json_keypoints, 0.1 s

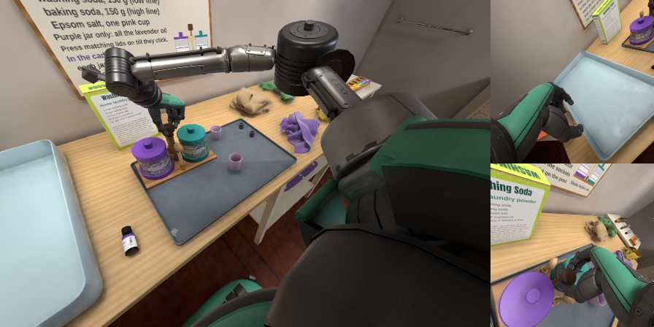R 583 -195 160, 1 1 -100, 56 -83 -1, 28, tips 14 24 124, 24 68 125, 7 66 125, -10 43 56, -22 42 51. L 406 386 298, -1 -1 -100, -97 26 1, 29, tips 15 -17 124, 15 -78 125, 6 -44 74, -10 -40 66, -22 -39 59. Base. Head -42 42. Camera 115 -56 495, 46 -50 -73, -66 -74 8
{"right": {"points": [581.6, -196.0, 279.9, 569.4, -174.7, 160.0, 595.9, -214.4, 159.8], "thumb": [14.1, 24.0, 124.3], "index": [24.2, 67.9, 124.9], "middle": [6.5, 65.6, 124.6], "ring": [-10.0, 43.0, 55.6], "little": [-21.9, 41.8, 50.6]}, "left": {"points": [407.7, 387.2, 418.2, 382.6, 392.2, 298.4, 430.0, 379.4, 298.0], "thumb": [14.8, -16.5, 124.1], "index": [15.0, -77.5, 124.8], "middle": [6.1, -43.7, 74.0], "ring": [-9.7, -40.4, 65.7], "little": [-21.6, -39.5, 59.5]}, "base": [0.0, 0.0, 0.000], "head": [-0.733, 0.735]}

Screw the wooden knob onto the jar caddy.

{"right": {"points": [582.9, -195.3, 280.6, 581.2, -178.9, 160.6, 585.9, -211.2, 160.6], "thumb": [20.0, 41.0, 119.3], "index": [22.2, 59.9, 122.9], "middle": [6.3, 60.9, 123.3], "ring": [-10.1, 43.2, 55.4], "little": [-21.6, 41.8, 50.6]}, "left": {"points": [408.2, 387.2, 418.3, 383.2, 392.1, 298.5, 430.4, 379.3, 298.1], "thumb": [14.9, -16.6, 124.1], "index": [15.0, -77.7, 124.8], "middle": [6.1, -43.8, 74.1], "ring": [-9.7, -40.4, 65.8], "little": [-21.5, -39.4, 59.3]}, "base": [0.0, -0.1, 0.000]}
